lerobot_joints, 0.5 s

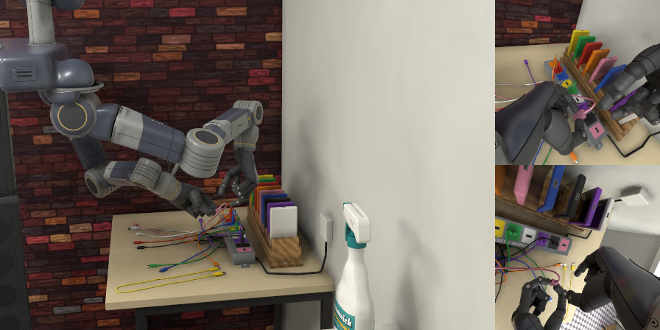R joints 17 72 -74 66 65 -116 76, 477 -119 184, -68 12 -73, 55 -57 -61, 16, tips 15 25 124, 16 69 125, 6 43 75, -10 40 66, -21 39 60. L joints -18 23 -55 89 -33 -93 149, 452 -92 126, 61 -47 -63, -48 -86 18, 4, tips 18 -32 107, 19 -59 108, 6 -44 63, -10 -43 56, -22 -41 51. Torso joints 644. Base. Camera -72 -1752 739, 34 91 -26, 94 -35 -1
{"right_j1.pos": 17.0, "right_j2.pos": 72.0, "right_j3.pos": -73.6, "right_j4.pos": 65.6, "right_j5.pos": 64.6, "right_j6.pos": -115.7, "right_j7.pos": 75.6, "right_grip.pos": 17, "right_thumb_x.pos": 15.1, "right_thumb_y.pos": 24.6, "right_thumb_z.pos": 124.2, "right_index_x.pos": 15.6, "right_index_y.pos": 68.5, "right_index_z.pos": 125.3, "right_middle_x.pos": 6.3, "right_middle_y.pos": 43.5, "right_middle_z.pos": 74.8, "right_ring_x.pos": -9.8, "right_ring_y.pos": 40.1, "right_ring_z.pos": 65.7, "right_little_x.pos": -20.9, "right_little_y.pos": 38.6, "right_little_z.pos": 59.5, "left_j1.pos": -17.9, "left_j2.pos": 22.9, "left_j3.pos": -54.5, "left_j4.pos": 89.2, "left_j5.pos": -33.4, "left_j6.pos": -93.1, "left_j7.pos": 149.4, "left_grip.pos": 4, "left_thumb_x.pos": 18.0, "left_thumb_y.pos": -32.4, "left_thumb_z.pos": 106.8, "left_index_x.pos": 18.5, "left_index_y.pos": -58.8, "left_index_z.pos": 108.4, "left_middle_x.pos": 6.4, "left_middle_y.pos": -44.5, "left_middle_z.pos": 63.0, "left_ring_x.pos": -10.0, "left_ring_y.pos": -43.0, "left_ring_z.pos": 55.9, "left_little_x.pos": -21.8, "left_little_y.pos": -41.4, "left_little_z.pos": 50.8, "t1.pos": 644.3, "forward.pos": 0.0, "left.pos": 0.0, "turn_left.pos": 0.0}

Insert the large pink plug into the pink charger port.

{"right_j1.pos": 16.7, "right_j2.pos": 72.6, "right_j3.pos": -74.5, "right_j4.pos": 65.0, "right_j5.pos": 65.8, "right_j6.pos": -115.3, "right_j7.pos": 75.5, "right_grip.pos": 17, "right_thumb_x.pos": 15.2, "right_thumb_y.pos": 24.4, "right_thumb_z.pos": 124.2, "right_index_x.pos": 15.5, "right_index_y.pos": 68.7, "right_index_z.pos": 125.3, "right_middle_x.pos": 5.5, "right_middle_y.pos": 43.5, "right_middle_z.pos": 74.1, "right_ring_x.pos": -9.8, "right_ring_y.pos": 40.2, "right_ring_z.pos": 65.4, "right_little_x.pos": -21.5, "right_little_y.pos": 38.5, "right_little_z.pos": 59.5, "left_j1.pos": -17.7, "left_j2.pos": 22.5, "left_j3.pos": -54.8, "left_j4.pos": 89.4, "left_j5.pos": -34.1, "left_j6.pos": -92.2, "left_j7.pos": 150.0, "left_grip.pos": 0, "left_thumb_x.pos": 18.5, "left_thumb_y.pos": -39.8, "left_thumb_z.pos": 103.0, "left_index_x.pos": 20.2, "left_index_y.pos": -50.7, "left_index_z.pos": 104.3, "left_middle_x.pos": 6.4, "left_middle_y.pos": -44.5, "left_middle_z.pos": 63.0, "left_ring_x.pos": -10.2, "left_ring_y.pos": -43.3, "left_ring_z.pos": 55.8, "left_little_x.pos": -21.5, "left_little_y.pos": -41.4, "left_little_z.pos": 50.8, "t1.pos": 644.3, "forward.pos": -0.2, "left.pos": -0.2, "turn_left.pos": 0.0}
